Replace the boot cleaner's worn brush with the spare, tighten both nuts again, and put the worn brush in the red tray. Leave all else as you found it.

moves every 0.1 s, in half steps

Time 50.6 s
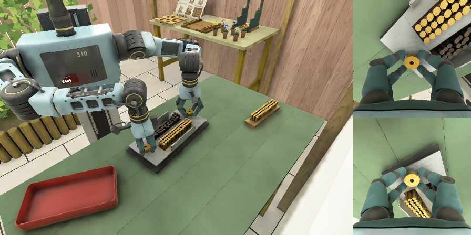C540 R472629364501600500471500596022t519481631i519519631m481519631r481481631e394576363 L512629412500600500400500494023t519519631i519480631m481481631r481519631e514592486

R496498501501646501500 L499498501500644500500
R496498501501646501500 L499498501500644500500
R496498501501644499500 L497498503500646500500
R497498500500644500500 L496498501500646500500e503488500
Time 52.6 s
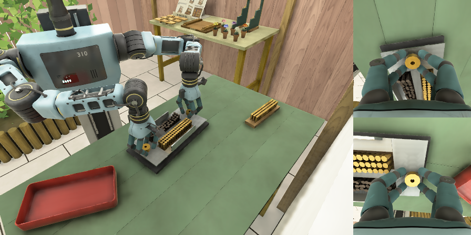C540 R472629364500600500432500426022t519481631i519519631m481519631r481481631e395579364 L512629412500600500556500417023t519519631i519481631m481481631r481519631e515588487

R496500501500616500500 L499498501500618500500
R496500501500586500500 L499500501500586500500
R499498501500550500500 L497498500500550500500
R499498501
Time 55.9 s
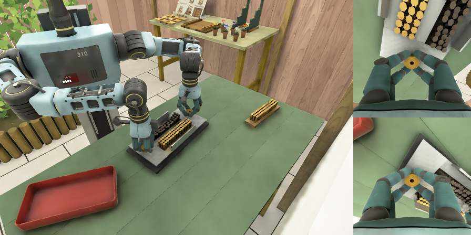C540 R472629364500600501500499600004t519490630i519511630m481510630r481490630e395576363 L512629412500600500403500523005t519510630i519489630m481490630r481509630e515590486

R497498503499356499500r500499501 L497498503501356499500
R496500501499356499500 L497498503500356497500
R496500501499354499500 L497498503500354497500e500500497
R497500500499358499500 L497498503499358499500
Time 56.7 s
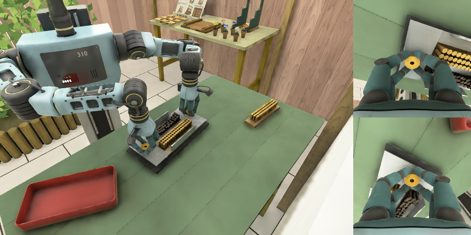C540 R472629364500600501402500519004t519490631i519511630m481510630r481490631e395576363 L512629412500600500460500408005t519511630i519489630m481490631r481510631e514592485

hold
R499500501
L497498503
hold
hold
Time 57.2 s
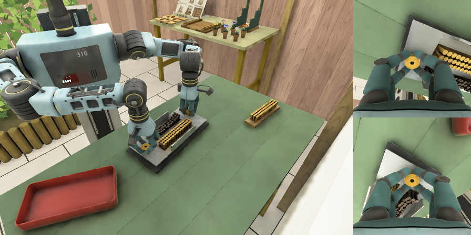C540 R472629363500600501401500516005t519490631i519511630m481511630r481490631e395576363 L512629412500600500463500407005t519511630i519490630m481490631r481510631e514593485

Rt500498500i500501500r500498500 Lt500501501i500499501m500499500r500502500
R496500501500502500500t500495501i500504501m500504501r500495501 L496498501500502500500t500504501i500496501m500496500r500505500
R496500501500510500500t500492501i500507501m500507501r500492501 L496498501500512500500t500507501i500493501m500492501r500508501
R496500501500528500500t500492501i500507501m500508501r500492501e504494502 L496498501500528500500t499507500i500492500m500492500r500508500
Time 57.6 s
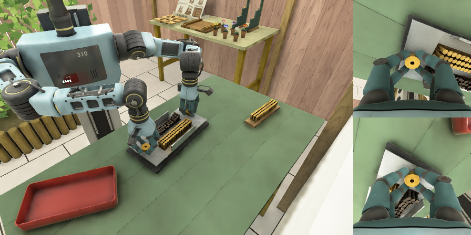C540 R472629364500600501402500519014t519485631i519515631m481514631r481485631e395576363 L512629412500600500460500408014t519516631i519486631m481485631r481515631e514593485

R496498501500566500500t499494500i500506500m500507500r500494500 L496498501500566500500t499506500i500492500m500494500r500506500
R499498501500602500500i500503500 L499498501500604500500t500503500i500495500r500503500e503488500
R499498501500628500500t500499500m500501500 L499498501500630500500t500501500i500498500
R499498501500640500500 L499500501500640500500
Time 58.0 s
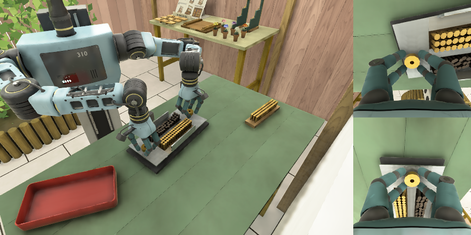C540 R472629363500600501428500569022t518480631i519519631m481519631r481481631e395575363 L512629412500600501416500445023t519519631i519480631m481481631r481519631e514592486

R496498501500644500500 L497500503500644500500
R496498501500644500500e504498502 L497498500500644500500i500501500
R496500501500644500500 L497498500500644500500
R497498503500644500500 L497498500500644500500e503488500
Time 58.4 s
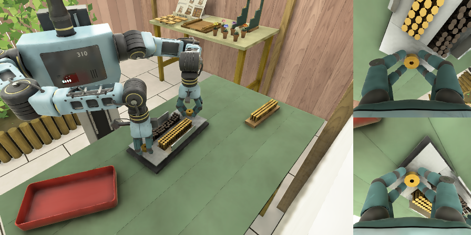C540 R472629364501600500503500600022t519480631i519519631m481519631r481480631e394575363 L512629412500600500403500525022t518519631i519481631m481481631r481519631e514591486

R499498501501644501500 L499498501500646500500
R499498501501644501500 L499498501500646500500
R497500500500646500500 L497500503501646501500
R496500501500646500500e501504501 L497500503501644501500
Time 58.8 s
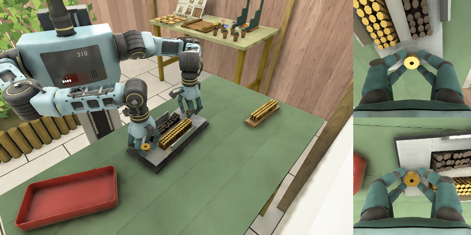C540 R472629364500600500576500565022t519480631i519519631m481519631r481480631e395576364 L512629412500600500454500589022t518519631i519481631m481481631r481519631e515590486

R496500501500646500500 L499500501501644501500
R496498501500644500500 L497498500500644500500e503488500
R497498503500644500500 L497498500500646500500
R497498503500644500500e503502503 L497498500500646500500
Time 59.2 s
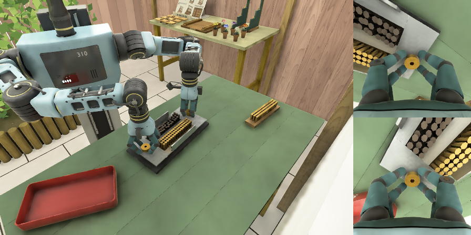C540 R472629364500600500599500487022t519480631i519519631m481519631r481480631e395577363 L512629412500600500535500594022t518519631i519481631m481481631r481519631e515589486

R499498501501644499500 L499498501500646500500
R497498500500646500500 L499498501500644500500
R497500500500646500500e499500501 L497498503500644500500
R496500501500646500500 L496498501500644500500
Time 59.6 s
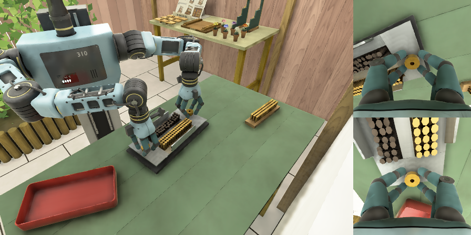C540 R472629363500600501557500418022t519480631i519519631m481519631r481480631e395578364 L512629412500600500593500537022t518519631i519481631m481481631r481519631e515589486

R497498503500644500500 L496498501500646500500e501494501
R497498503500644500500 L497498500500646500500
R499498501500644500500 L499498501500646500500
R497500500500644500500 L499500501500644500500
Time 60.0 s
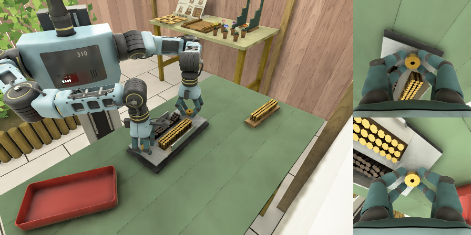C540 R472629364500600501478501403022t519480631i519519631m481519631r481480631e395578364 L512629412500600500590500456022t518519631i519481631m481481631r481519631e515588486

R497498500500644500500e503506503 L499500501500644500500
R496498501500642500500 L497498503500642500500
R496500501500628500500 L496498501500628500500e503490500
R497500503500604500500 L496498501500604500500
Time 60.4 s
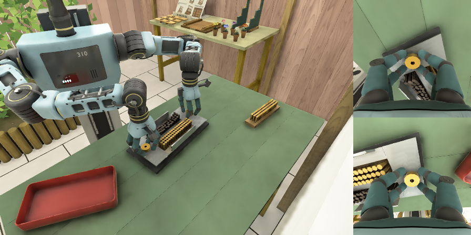C540 R472629363500600501415501447022t519480631i519519631m481519631r481480631e395580364 L512629412500600500532500405022t518519631i519481631m481481631r481519631e515588487

R497500503500568500500 L497498500500568500500
R499498501e503494503 L499498501
hold
hold
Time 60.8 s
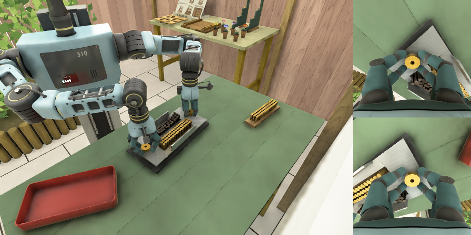C540 R472629363501600501406501466022t519480631i519519631m481519631r481480631e395579364 L512629412500600500511500401022t518519631i519481631m481481631r481519631e515587487

hold
hold
Rt500506500i500495500m500495500r500505500 Lt500495500i500504500m500505500r500495500
R496498501500498500500 L497498500499498499500
R496498501500488500500t500506500i500495500m500495500r500505500 L497498500499488499500t500495500i500504500
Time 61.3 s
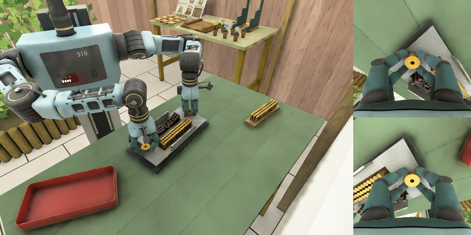C540 R472629363500600501406501466014t519485631i519515631m481515631r481484631e395579364 L512629412500600500512500401015t518515631i519484631m481484631r481515631e515587487

R496498501500472500500t500506500i500495500m500495500r500505500 L499498501500472500500t500495500i500504500m500505500r500495500
R497500503500436500500i500495500m500495500r500505500 L497498503500436500500t500495500i500504500m500505500r500495500
R497500503499398499500t500505498i500493497m500493497r500507497 L497500503500398500500t500500499i500504500
R497498503499372499500t500513494i500480491m500481491r500520491 L497500503500372500500t500494498i500506498m500507498r500494498
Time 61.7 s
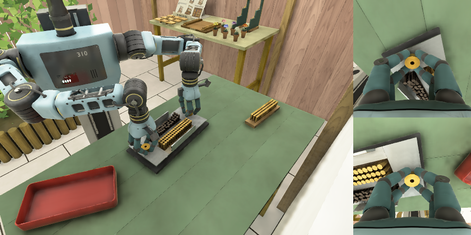C540 R472629363500600500427501432004t519491631i519511631m481510631r481489631e395579364 L512629412500600500550500413009t519513631i519489631m481488631r481511631e515588487

R497498503499360499500t500516492i500475487m500476487r500525487e503488500 L497498503500360500500t500484493i500520491m500521490r500480490
R497496503500356500500t499512494i500481491m500481491r500519491 L497498503501356499500t500476488i500529482m500530481r500470481
R497496503500356500500t499508496i500485493m500486493r500514493 L497498503501354499500t500480490i500527484m500527483r500472483e503496497
R497496503499356499500t499505498i500489495m500489495r500511495 L497496503500354500500t499486493i500521488m500521487r500477487
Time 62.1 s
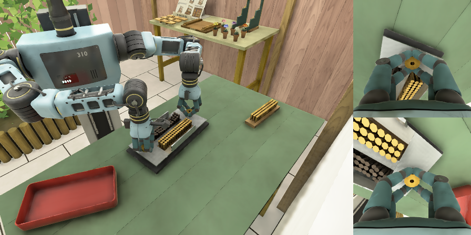C540 R472629363500600500500500400000t520494629i519508630m481507630r481492629e395578363 L512629411500600500597500478000t520506629i519493629m481494629r481507629e515589486

R497496503499354499500t499504498i500491496m500492496r500508496 L497496503499356499500t499489495i500517491m500517491r500482490
R497496503499354499500t499503499i500493497m500494497r500507497 L497496503499356499500t499491496i500514493m500514493r500485493
R497496503500354500500t499502499i500494498m500495498r500505498 L497496503500354500500t499492497i500512494m500512494r500487494e501498499
R497496503500354500500t499501499i500495498m500496498r500505498 L497496503500354500500t499494497i500510495m500510495r500489495
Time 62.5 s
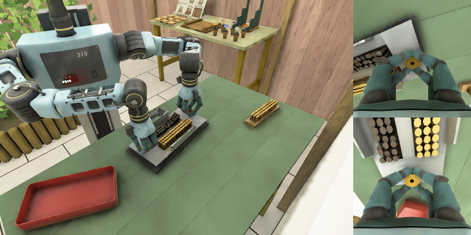C540 R472629363500600500575500433000t520493630i519509630m481508630r481491630e395578363 L512629411500600500582500557000t520507630i519492629m481493630r481507630e515589486

R497496503500356500500m500496499r500504499e503490503 L497496503500354500500t499495498i500508496m500508496r500491496
R497496503500356500500t499501500i500496499r500504499 L497496503500356500500t499496498i500507497m500507497r500492496
R496496501500356500500t499503499i500494498m500495498r500505498 L496496504500356500500t499496499i500506498m500506498r500493498
R496498501500354500500m500494497r500507497 L496496504500354500500i500506498r500494498
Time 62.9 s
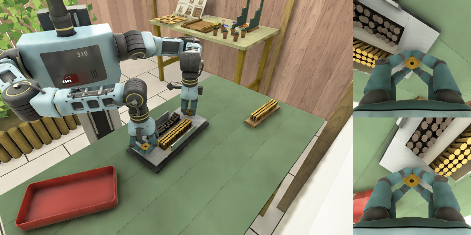C540 R472629363500600500599500510000t520492630i519509631m481508630r481491630e395577363 L513629411500600500513500599000t519507630i519491630m481492630r481508630e515589486

R496498501500354500500t499503499i500495498m500495498r500505498 L496496504499354499500t499497499i500506498e500498497
R496498501499354499500t499502500i500496499m500497499r500504499 L496498501499354499500t499498499i500505498m500505498r500495498
R496496501499354499500t499501500i500497499m500498499r500503499e504492502 L496498501500354500500t499499500i500504499m500504499r500497499
R496498501499356499500t499500500i500498499r500502499 L496498501500356500500t499500500i500503499m500503499r500498499
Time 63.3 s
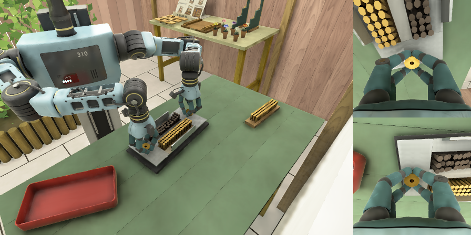C540 R472629364500600500559500581000t520492631i519509631m481508630r481491630e395576363 L512628412500600500435500576001t519508630i519490630m481491631r481508631e515590486

R496498501500356500500m500498500 L496498501500356500500i500502499m500502499r500499499
R496498501500356500500i500498499m500499500r500502500 L497498503500354500500t499500500i500502500
R496498501500354500500t499499500i500499500r500501500e503494503 L497498503500354500500i500501500m500501500r500499500
R496496501499354499500 L496496501500354500500
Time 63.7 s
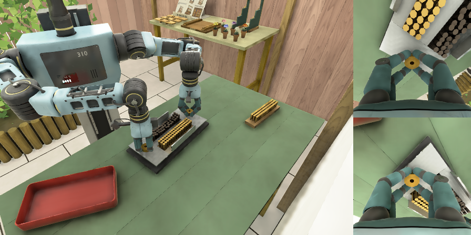C540 R472629364500600501479499598001t519492631i519509631m481509631r481490631e395576363 L512628412500600500400500502002t519508631i519490631m481491631r481509631e514591486

R496496501499354499500m500499500 L496496501500356497500t499500500e501500499
R499494501499354499500 L496494501500356497500i500501500r500500499
R499494501499358499500 L497494503500358500500t499501500
R496494501500374500500 L497492503500374500500m500501500
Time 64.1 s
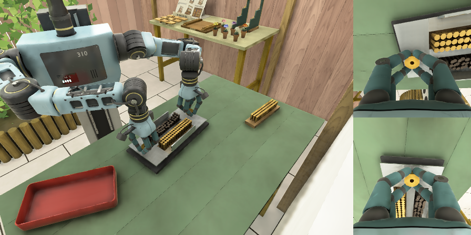C540 R472628364500600501414500551002t519491631i519509631m481509631r481490631e395575363 L512628412500600500430500428002t519509631i519490631m481491631r481509631e514592486

R496494501500396500500m500500499 L497494503500396500500
R496494501500432500500 L497496500500432500500r500499500
R497496503r500501500
L496496501r500499500
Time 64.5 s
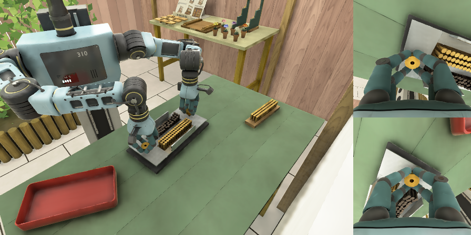C540 R472628364500600501401500516002t519491631i519509631m481509630r481490631e395575363 L512627412500600500462500408002t519509631i519491631m481492631r481509631e514593485

Rm500499500
hold
R497498500
hold
hold
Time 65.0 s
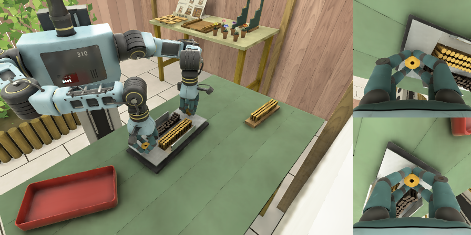C540 R472628363500600501401500515002t519491631i519509631m481509631r481490631e395575363 L512627412500600500462500407002t519509631i519491631m481492631r481509631e514593485

R496490501499510499500 L497490500500506500500
R494480503499524499500e500486500 L497482503500516500500e504488499
R484474501500548500500e491482490 L500474506500536500500
R469472499500574500500 L504470516500554500500e500490508
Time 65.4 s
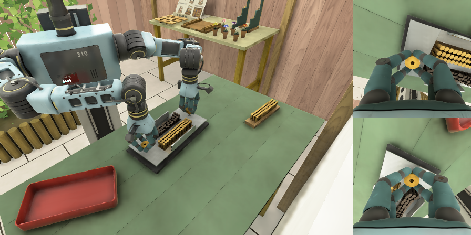C540 R471625364500600500404500527002t519491631i519509631m481509631r481490631e394573362 L512625412500600500455500411002t519509631i519491631m481492631r481509631e515592485

R448478496500598500500 L511476533500570500500e486504523
R428486496500614500500 L521484549500582500500e474512537
R414494495501622501500 L526492563500590500500e463518548
R405498495503626500500 L530496571501592499500e457522551
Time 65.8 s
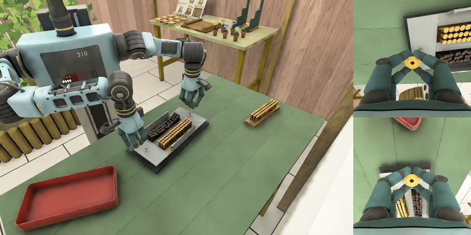C540 R461623363501600500436501577002t519491631i519509631m481509631r481490631e385573355 L516622418499600500421499439002t519509631i519491631m481492631r481509631e511593490

R404502493503628500500 L530506573501592499500e451526550
R407506493501628501500 L528516569501594499500e450526546
R420522495503630503500 L521532552501594499500e456518541
R438538497503630503500 L513544534501594499500
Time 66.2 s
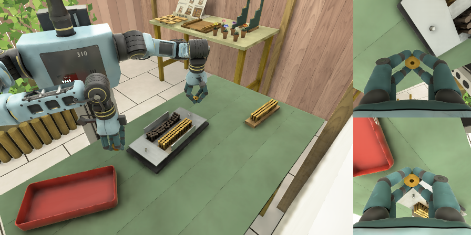C540 R448623361501600500495501600002t519491631i519509631m481509631r481490631e371574348 L520624429500600500402500481002t519509631i519491631m481492631r481509631e503598498

R462552500503628503500 L505550517501594499500
R480558499501626501500 L501550507500592500500
R493554501501618501500 L500544503500586500500
R496544501500606500500 L499536501500576500500
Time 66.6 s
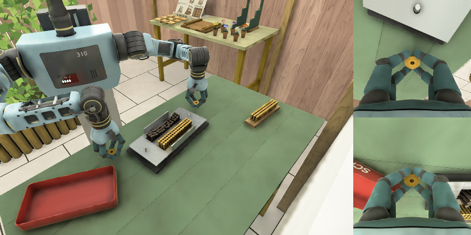C540 R442633361500600500570500571002t519491631i519509631m481509631r481490631e367580347 L522633431500600500408500540002t519509631i519491631m481492631r481509631e499598502

R497534503500580500500 L497528503500558500500
R497526503500556500500 L497520503499540499500
R497516500500532500500 L497512503499522499500
hold
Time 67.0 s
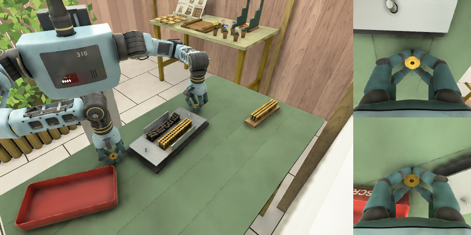C540 R442638361500600500592500540002t519491631i519509631m481509631r481490631e367583347 L521638432500600500423500563002t519509631i519491631m481492631r481509631e498598503

hold
L497498500
L497498500500500500500
hold
Li500491499r500509499
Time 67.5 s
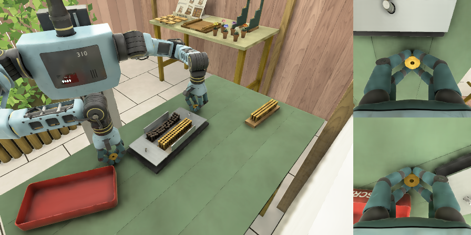C540 R442638361500600500593500538002t519491631i519509631m481509631r481490631e367584347 L521638432500600500424500565002t519509631i519491631m481492631r481509631e498598503

Li500492498r500508498
hold
Li500492499r500507498
Lt500498500i500487501m500502499r500512500
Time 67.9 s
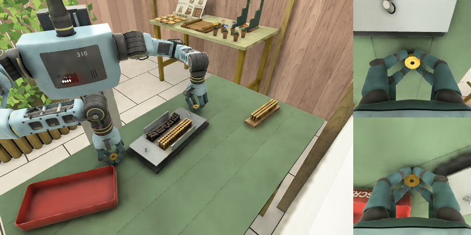C540 R442638361500600500593500538002t519491631i519509631m481509631r481490631e367584347 L521638432500600500424500565012t519510631i519483629m481490632r481517629e498598503

Li500490501r500511501
Lt500498499i500494501r500507502
hold
hold
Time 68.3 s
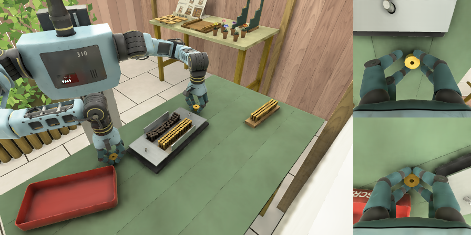C540 R442638361500600500593500538002t519491631i519509631m481509631r481490631e367584347 L521638432500600500424500565020t519510631i519473630m481490632r481527630e498598503

hold
Ri500509500r500491500
Ri500508498r500492499
Rr500492498
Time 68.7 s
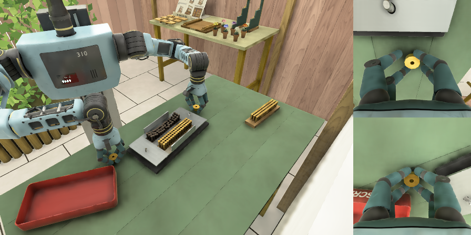C540 R442638361500600500593500538007t519491631i519514631m481509631r481486631e367584347 L521638432500600500424500565020t519510631i519473630m481490632r481527631e498598503

Ri500508499r500493498
Ri500512501r500489500
hold
Ri500506502r500494502
